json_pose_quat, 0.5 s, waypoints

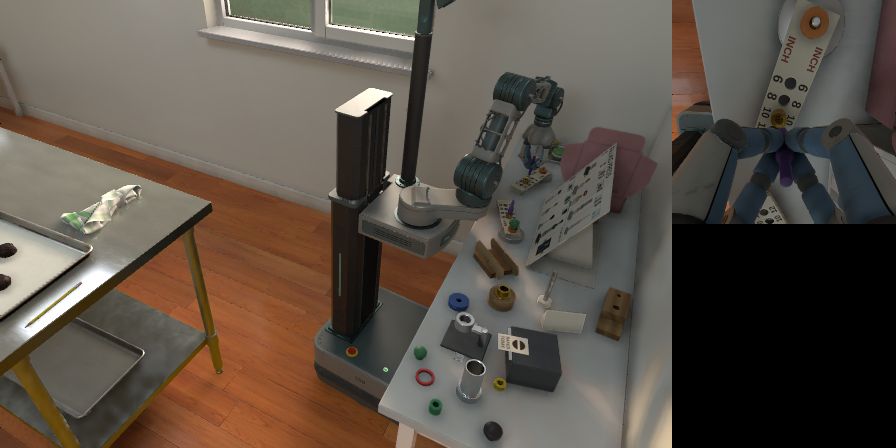R 296 462 113, 3 0 -100, 75 -66 2, 10, tips 0 -14 157, 15 0 157, 0 15 157, -15 0 157. Base. Camera 542 -1236 1017, -43 67 -61, 84 55 0
{"arm": {"position": [0.296, 0.462, 0.113], "rotation": [0.004, 0.910, 0.413, 0.012], "gripper": 0.010, "thumb": [0.000, -0.014, 0.157], "index": [0.015, 0.000, 0.157], "middle": [0.000, 0.015, 0.157], "ring": [-0.015, 0.000, 0.157]}, "base": [0.000, 0.000, 0.000]}

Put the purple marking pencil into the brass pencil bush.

{"arm": {"position": [0.291, 0.466, 0.083], "rotation": [0.002, 0.911, 0.413, 0.000], "gripper": 0.000, "thumb": [0.000, -0.002, 0.151], "index": [-0.003, 0.000, 0.147], "middle": [0.000, -0.002, 0.147], "ring": [0.003, 0.000, 0.147]}, "base": [0.000, 0.000, 0.001]}
